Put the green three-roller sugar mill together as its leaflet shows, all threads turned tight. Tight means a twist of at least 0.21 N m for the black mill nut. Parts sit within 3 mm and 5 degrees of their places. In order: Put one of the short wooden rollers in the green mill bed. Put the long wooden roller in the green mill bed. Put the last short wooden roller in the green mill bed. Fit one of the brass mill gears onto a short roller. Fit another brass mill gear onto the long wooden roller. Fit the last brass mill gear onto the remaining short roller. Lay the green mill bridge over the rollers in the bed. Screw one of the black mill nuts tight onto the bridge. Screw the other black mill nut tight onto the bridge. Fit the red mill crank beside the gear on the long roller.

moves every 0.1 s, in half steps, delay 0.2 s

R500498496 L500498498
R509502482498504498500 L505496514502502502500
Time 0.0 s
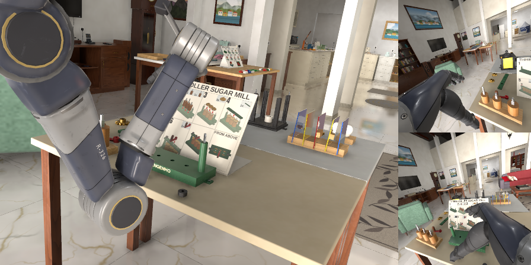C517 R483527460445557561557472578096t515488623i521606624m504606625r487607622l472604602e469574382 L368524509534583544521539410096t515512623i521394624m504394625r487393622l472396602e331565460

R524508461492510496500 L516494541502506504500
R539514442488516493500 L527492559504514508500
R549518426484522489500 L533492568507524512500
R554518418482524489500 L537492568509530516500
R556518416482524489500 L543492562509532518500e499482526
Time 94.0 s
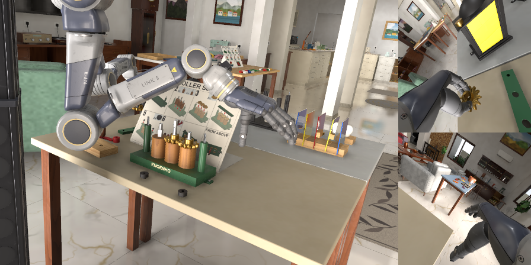C517 R544558438534594499587468463096t515488623i521606624m504606625r487607622l472604602e437561439 L437595653500600501465501406020t515473625i524437626m506438625r490457556l478458551e416557554

L490450411500538500500
L494454410498538500500
L500456408498536500500
L504460406498536500500
L510466404498536500500
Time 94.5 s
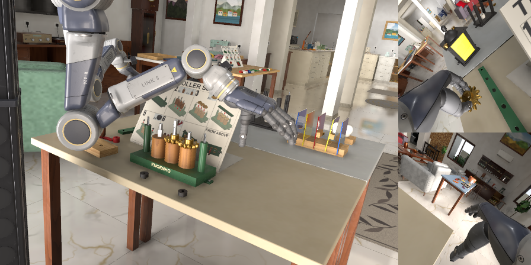C517 R544558438534594499587468463096t515488623i521606624m504606625r487607622l472604602e437561439 L434580630500600501435501424020t515473624i524437626m505438625r490457556l478458551e406560542

L514468405498536500500
L518470405498538500500
L522474405498538500500
L526476405498536500500
L530478405500536500500
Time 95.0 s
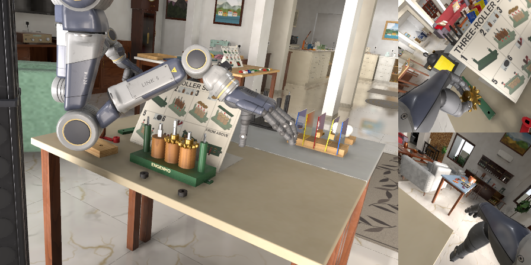C517 R544558438534594499587468463096t515488623i521606624m504606625r487607622l472604602e438561439 L438571604500600501413500451020t515473624i524437626m505438625r490457556l478458551e397561532

L534482407500536500500
L536484410498536500500
L538484410498536500500
L542488410498536500500
L546490412498536498500
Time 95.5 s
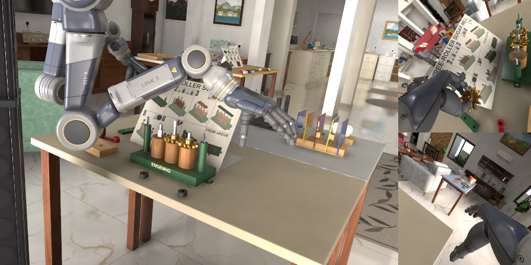C517 R544558437534594499587468463096t515488623i521606624m504606625r487607622l472604602e438561439 L447565578499600501401500484020t515473624i524437626m505438625r490457556l478458551e388559525

L548492414500534498500
L550496416500534500500
L552500416498536500500
L554504416498534500500
L556512420500528498500
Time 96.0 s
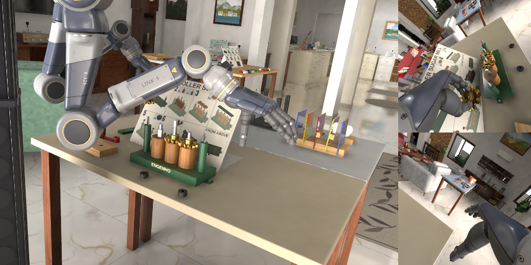C517 R544558437534594499587468463096t515488623i521606624m504606625r487607622l472604602e438561439 L460564554499600501402499518020t515473624i524437626m505438625r490457556l478458551e385559529

L549522430500518498500t503471489i497518493m500512495
L541528444498510500500
L524532467
L506532490500502498500
L498518500
